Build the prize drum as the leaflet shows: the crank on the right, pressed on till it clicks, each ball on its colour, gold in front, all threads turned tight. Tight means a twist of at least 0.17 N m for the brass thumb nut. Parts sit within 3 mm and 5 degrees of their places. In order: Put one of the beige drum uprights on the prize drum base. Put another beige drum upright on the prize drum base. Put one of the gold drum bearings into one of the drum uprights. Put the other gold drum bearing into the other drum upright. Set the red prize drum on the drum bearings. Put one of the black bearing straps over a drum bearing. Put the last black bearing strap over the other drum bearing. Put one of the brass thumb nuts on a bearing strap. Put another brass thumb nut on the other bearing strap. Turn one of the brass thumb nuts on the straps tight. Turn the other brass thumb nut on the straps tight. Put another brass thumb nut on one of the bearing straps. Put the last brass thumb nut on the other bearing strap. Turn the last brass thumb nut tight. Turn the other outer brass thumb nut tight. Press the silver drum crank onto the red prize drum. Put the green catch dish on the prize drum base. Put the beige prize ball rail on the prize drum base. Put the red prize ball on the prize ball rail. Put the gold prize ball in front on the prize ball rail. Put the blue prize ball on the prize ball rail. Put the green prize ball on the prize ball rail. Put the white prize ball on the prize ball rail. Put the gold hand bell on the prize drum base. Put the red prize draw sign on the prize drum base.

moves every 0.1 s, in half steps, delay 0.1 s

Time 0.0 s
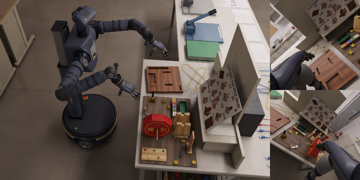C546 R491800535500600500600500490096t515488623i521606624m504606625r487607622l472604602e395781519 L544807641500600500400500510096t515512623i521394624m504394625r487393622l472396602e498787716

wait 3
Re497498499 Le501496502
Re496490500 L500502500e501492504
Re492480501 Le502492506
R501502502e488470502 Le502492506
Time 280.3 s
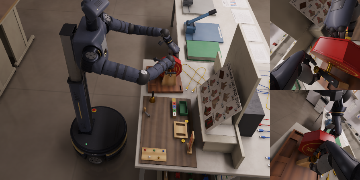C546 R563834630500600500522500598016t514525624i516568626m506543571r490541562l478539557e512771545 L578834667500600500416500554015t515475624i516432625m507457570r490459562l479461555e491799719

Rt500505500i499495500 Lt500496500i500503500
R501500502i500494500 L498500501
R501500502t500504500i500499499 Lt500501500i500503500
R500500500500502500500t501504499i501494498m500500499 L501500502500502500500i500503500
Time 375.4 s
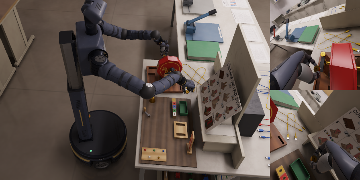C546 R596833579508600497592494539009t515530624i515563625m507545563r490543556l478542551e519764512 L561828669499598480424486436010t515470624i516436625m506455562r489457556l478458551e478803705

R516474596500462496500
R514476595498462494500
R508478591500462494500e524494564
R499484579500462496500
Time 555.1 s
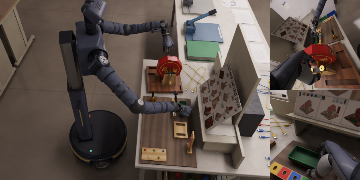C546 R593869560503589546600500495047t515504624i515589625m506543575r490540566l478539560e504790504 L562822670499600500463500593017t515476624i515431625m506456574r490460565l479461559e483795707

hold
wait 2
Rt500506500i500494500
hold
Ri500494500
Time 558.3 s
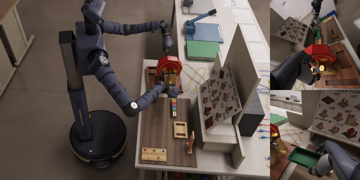C546 R567837578501588547600501496033t515513625i515578625m506545563r490543556l478542551e496782491 L562822670499600500463500593017t515476624i515431625m506456574r490460565l479461559e483795707

R429470562e513506512
R434490569502496506500
R438510574501496508500
R439526578502496510500
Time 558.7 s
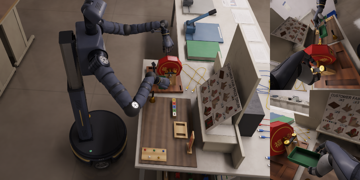C546 R551830592498588547600504497033t515513625i515578625m506545563r490543556l478542551e498784494 L562822670499600500463500593017t515476624i515431625m506456574r490460565l479461559e483795707

R440534580502496510500
R442536579501496508500e522546560
R448538579503496508500e519544563
R461540578503496508500e514546567
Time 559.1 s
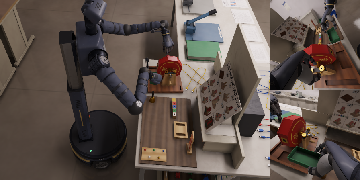C546 R536838611490587548599511500033t515513625i515578625m506545563r490543556l478542551e504797509 L562822670499600500463500593017t515476624i515431625m506456574r490460565l479461559e483794707

R481548575e511544571
R506556573e511538571
R523560568501500502500
R532560563
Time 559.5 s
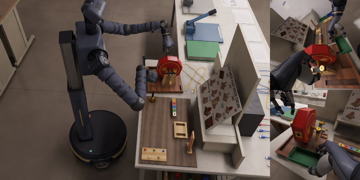C546 R533848626487586549599514502033t515513625i515578625m506545563r490543556l478542551e506804521 L562822670499600500463500593017t515476624i515431625m506456574r490460565l479461559e483794707

R531550550
R523536534
R513520519
R507506506
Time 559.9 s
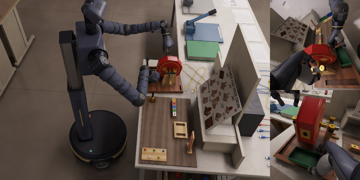C546 R539859637486586548599515502033t515513625i515578625m506545563r490543556l478542551e506809534 L563822670499600500463500593017t515476624i515431625m506456574r490460565l479461559e483795707

hold
hold
hold
hold
R497506499503500501500
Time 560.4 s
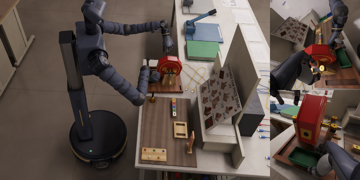C546 R540860638486586549599515501033t515513625i515578625m506545563r490543556l478542551e506809535 L562822670499600500463500593017t515476624i515431625m506456574r490460565l479461559e483795707

R497514497504500500500
R497514497504500500500
R497510499
R500508500
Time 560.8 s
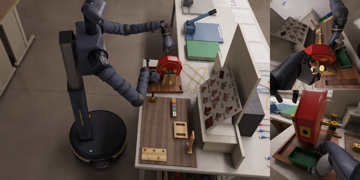C546 R539862638486585551599515502033t515513625i515578625m506545563r490543556l478542551e505810534 L562822670499600500463500593017t515476624i515431625m506456574r490460565l479461559e483795707

hold
R499502503
R500502504
R500500504
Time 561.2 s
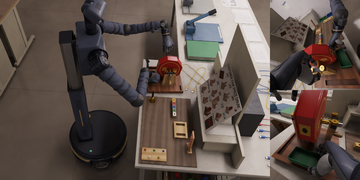C546 R539863638486585551599515502033t515513625i515578625m506545563r490543556l478542551e505811534 L562822670499600500463500593017t515476624i515431625m506456574r490460565l479461559e483795707

R500500504
R501502502502500499500
R500502500504500500500
R501502497504500500500
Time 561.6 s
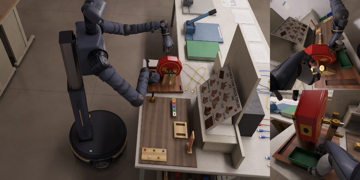C546 R539863639486585551599515502033t515513625i514578625m506545563r490543556l478542551e504811535 L562822670499600500463500593017t515476624i515431625m506456574r490460565l479461559e483795707

R504502499
R504500499502500499500e506494498
R504498499
R502498499500500496500
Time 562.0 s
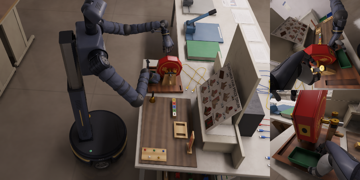C546 R540864639486583553599515502033t515513625i515578625m506545563r490543556l478542551e504811534 L562822670499600500463500593017t515476624i515431625m506456574r490460565l479461559e483795707

R500500500500500489500
R497500499500500487500
R497500499500500489500
R497502499500500489500
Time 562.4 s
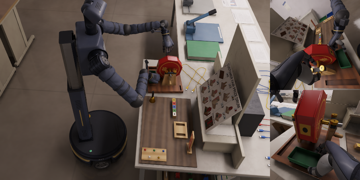C546 R540864639491584553600509503034t515512625i515577625m506545563r490543556l478542551e503812533 L562822670499600500463500593017t515476624i515431625m506456574r490460565l479461559e483795707

R497504499500500489500
R497504499500500489500
R497504499499500492500
R498506501
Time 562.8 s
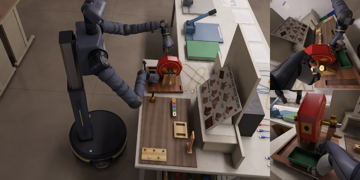C546 R539864638497585553600501503034t515512625i515577625m506545563r490543556l478542551e501814533 L562822670499600500463500593017t515476624i515431625m506456574r490460565l479461559e483795707

R498506501
hold
hold
hold
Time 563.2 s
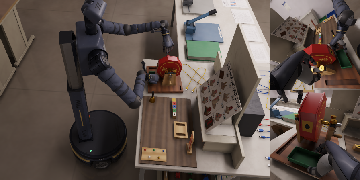C546 R539865638499585553600500503034t515512625i515577625m506545563r490543556l478542551e500815533 L562822670499600500463500593017t515476624i515431625m506456574r490460565l479461559e483795707

R498504501
R498508501
R498508501
R497506499
R497504499
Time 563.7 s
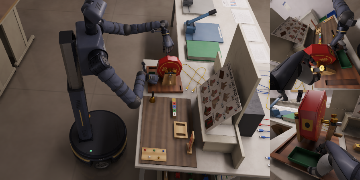C546 R539867639499585553600500503034t515512625i515577625m506545563r490543556l478542551e500815533 L562822670499600500463500593017t515476624i515431625m506456574r490460565l479461559e483795707

R500504500
hold
hold
hold
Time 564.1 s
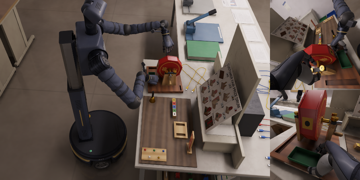C546 R539868639499585553600500503034t515512625i515577625m506545563r490543556l478542551e499816533 L562822670499600500463500593017t515476624i515431625m506456574r490460565l479461559e483795707

Rt500513499i501488499
Rt501500500i500499500
Rt500498500i500501500
Rt500497500i500502500
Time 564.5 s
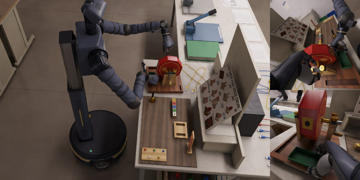C546 R539868639499585553600500503036t515511625i514579625m506545563r490543556l478542551e499816533 L562822670499600500463500593017t515476624i515431625m506456574r490460565l479461559e483795707

Rt500497500i500503500
Rt500493500i500509500m500499503r500499502l500499501
Rt500495500m500500506r500500504l500498504
Rt500498500m500500506r500499504l500499503
Rm500500506r500497504l501499506
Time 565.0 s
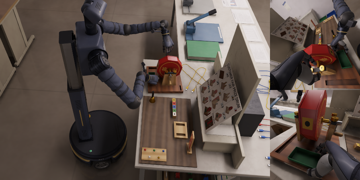C546 R539867639499585553600500503046t515505625i514587626m506544566r490543558l478540553e499816533 L562822670499600500463500593017t515476624i515431625m506456574r490460565l479461559e483795707

Rm500500505r500497504
Rm500499504r500499504l501499504
Ri501500500m500500503r500501503
Rr500500502
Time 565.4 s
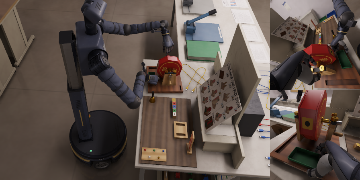C546 R539868639499585553600500503046t515505625i514588625m506544573r490540563l479539559e499816533 L562822670499600500463500593017t515476624i515431625m506456574r490460565l479461559e483795707

Rr500500502
hold
R497496499 L500494500
R496488500 L500484500
R489474498 L500466500
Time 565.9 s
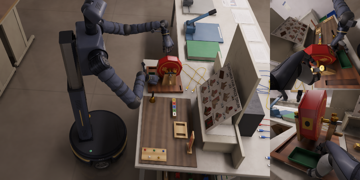C546 R538867638499585553600500503046t515505625i515588625m506544574r490540566l479539559e499815533 L562822670499600500463500593017t515476624i515431625m506456574r490460565l479461559e483794707

R479456495e508488486 L500448500
R475444484497498499500e513480476 L500436500
R478438463493496498500e514472463 L497434499
R488436445489492498500e515462448 L499444498
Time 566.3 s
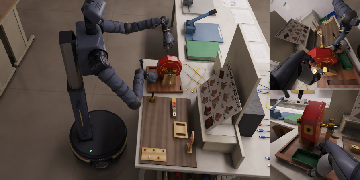C546 R535858637499585552600499503046t515505625i515588625m506544574r490540566l479539559e501813530 L563811670500600500463500593017t515476624i515431625m506456574r490460565l479461559e485790708

R499438428486488497500e517448436 L500460500
R508438418484488497500e516438428 L500478500
R512438417484488497500e512432427
R514438416484488497500
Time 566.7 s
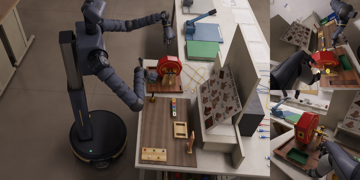C546 R534845621498590544599497510046t515505625i515588625m506544574r490540566l479539559e504803517 L562802670500600500463500593017t515476624i515431625m506456574r490460565l479461559e487786708

R513440414484488497500 L500500500
R511440415484486497500
R511438415482486498500
R512438417484488497500
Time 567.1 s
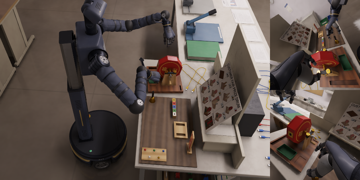C546 R537832602497595532598497520046t515505625i515588625m506544574r490540566l479539559e503787501 L563802670499600500463500593017t515476624i515431625m506456574r490460565l479461559e487786708

R512440417484488497500
R511440415483488495500e460428444
R511440415483488495500
R511440415482488498500
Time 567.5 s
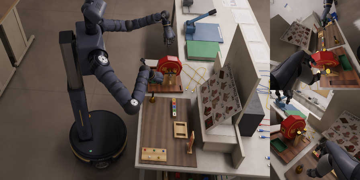C546 R539818583497598520596497529046t515505625i515588625m506544574r490540566l479539559e496772487 L563802670499600500463500593017t515476624i515431625m506456574r490460565l479461559e487786708

R512440417482488498500
R511442419484488497500
R510446424486488497500
R508454435489492498500
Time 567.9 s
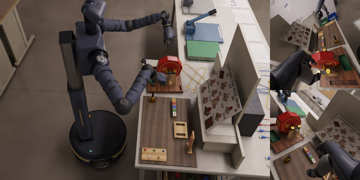C546 R542805564499600507592499538046t515505625i515588625m506544574r490540566l479539559e484761478 L563802670499600500463500593017t515476624i515431625m506456574r490460565l479461559e487786708

R507468455491494499500
R504482475494496500500
R503492490
hold
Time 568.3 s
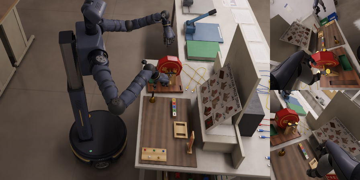C546 R543798553500600500590500543046t515505625i515588625m506544574r490540566l479539559e477757475 L562802670499600500463500593017t515476624i515431625m506456574r490460565l479461559e487786708

hold
hold
B500500498
B500500493
B500500485
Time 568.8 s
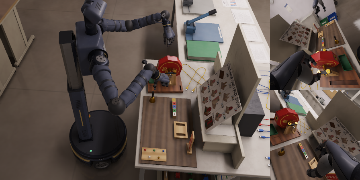C546 R543797553499600500590500543046t515505625i515588625m506544574r490540566l479539559e477757475 L563802670499600500464500593017t515476624i515431625m506456574r490460565l479461559e488786708

B500500476
R499500496 L500498496 B500500468
B500500461
B500500455
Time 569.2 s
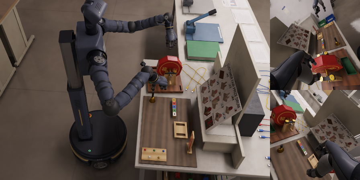C546 R540797545499600500593501537046t515505625i515588625m506544574r490540566l479539559e468757471 L567802660499600500470500595017t515476624i515431625m506456574r490460565l479461559e494786703

L499500498500502500500 B500500448
B500500442
R497500499 B500500437
B500500432
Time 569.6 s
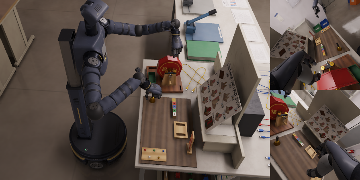C546 R529797526499600500598501522046t515505625i515588625m506544574r490540566l479539559e447757465 L574802636499600500486500599017t515476624i515431625m506456574r490460565l479461559e509786690

B500500428
B500500424
B500500422
R499500498 L499500498 B500500420
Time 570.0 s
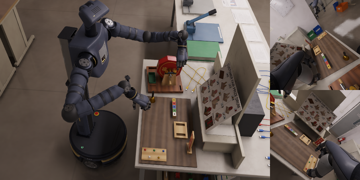C546 R509797504499600500600501500046t515505625i515588625m506544574r490540566l479539559e415757463 L577802602499600500508500600017t515476624i515431625m506456574r490460565l479461559e526786668

B500500418
B500500418
B500500419
B500500420
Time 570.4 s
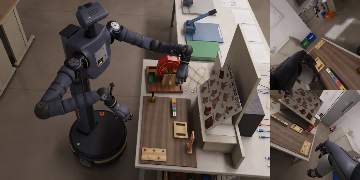C546 R481798485500600500597501475046t515505625i515588625m506544574r490540566l479539559e380757468 L572802562499600500533500595017t515476624i515431625m506456574r490460565l479461559e538786639

B500500421
B500500424
B500500428
B500500433
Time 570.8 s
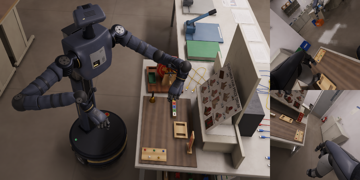C546 R451797473500600501588500452046t515505625i515588625m506544574r490540566l479539559e349757482 L557802527499600501554500584017t515476624i515431625m506456574r490460565l479461559e543786610

B500500438
L501500504 B500500443
R503498501 B500500449
B500500456
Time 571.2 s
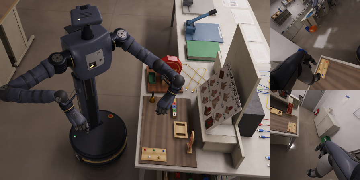C546 R425797470500600501577500436046t515505625i515588625m506544574r490540566l479539559e326757498 L539802502500600501570500572017t515476624i515431625m506456574r490460565l479461559e542786586

R503500501 B500500463
L503500501 B500500470
B500500478
B500500486
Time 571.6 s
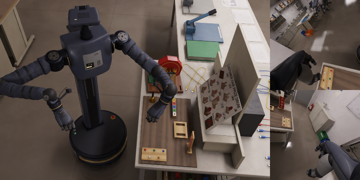C546 R409797470500600501569500427046t515505625i515588625m506544574r490540566l479539559e315757509 L526802488500600501578500563017t515476624i515431625m506456574r490460565l479461559e539786571

R503498501 L503498503 B500500493
hold
hold
hold
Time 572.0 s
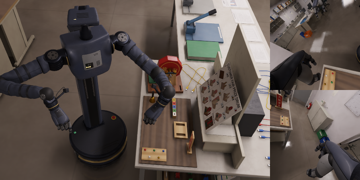C546 R405797471500600501567500426046t515505625i515588625m506544574r490540566l479539559e312757512 L524802486500600501579500561017t515476624i515431625m506456574r490460565l479461559e538786568

hold
L507506512498502501500t500503500i500497500
L517516528496506500500t500504500i500496500
L531530548496512500500
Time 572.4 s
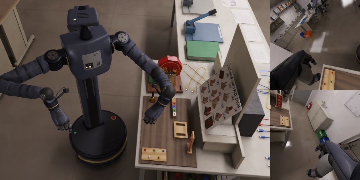C546 R405797470500600501567500426046t515505625i515588625m506544574r490540566l479539559e312757512 L525803487500600499580501560019t515477624i515430625m506456574r490460565l479461559e539786569

L541540564494516500500
L547546574491518499500
L549550580489520500500
L551550581489520500500
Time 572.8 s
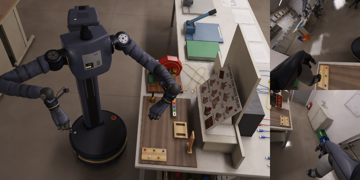C546 R406797471500600501567500426046t515505625i515588625m506544574r490540566l479539559e312757512 L535813504500600492588504548023t515479624i516427625m506456574r490460565l479461559e545794588

L551550579491520499500
L551550579491520499500
L551552579491520499500
L551550579491520499500
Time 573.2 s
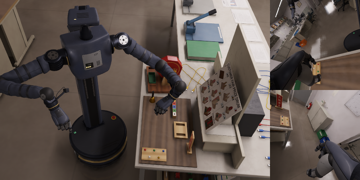C546 R406797471500600501567500426046t515505625i515588625m506544574r490540566l479539559e312757512 L545823519499599485593506535023t515479624i516427625m506456574r490460565l479461559e547797601

L550550582491520499500
L550550582491520499500
L551552579491520499500
L551552579491520499500
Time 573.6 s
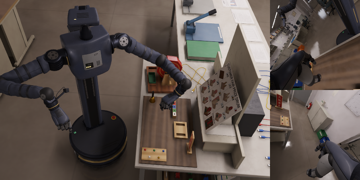C546 R406797471500600501567500426046t515505625i515588625m506544574r490540566l479539559e312757512 L556834537497597478598507520023t515479624i516427625m506456574r490460565l479461559e548797616

L551550579491520499500
L551550579491520499500
L551550579491520499500
L547548576491520499500
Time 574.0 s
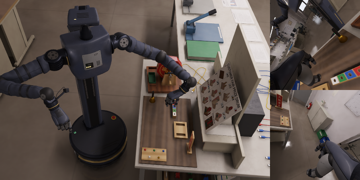C546 R406797471500600501567500426046t515505625i515588625m506544574r490540566l479539559e312757512 L567845555494596471600508504023t515479624i516427625m506456574r490460565l479461559e548796626

L544542567492518496500
L533532550495512498500
L521522533497508499500
L510510515
